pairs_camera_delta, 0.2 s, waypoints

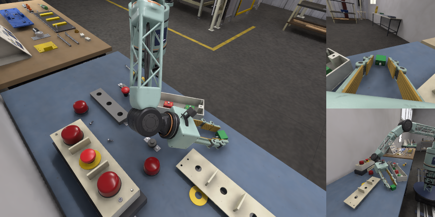R 222 109 657, 82 22 52, 22 73 -65, 58. Base. Camera 569, 8 -67 -74

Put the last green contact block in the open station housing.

rotation rx=-0.1 ry=+0.0 rz=+0.1 grip=-30
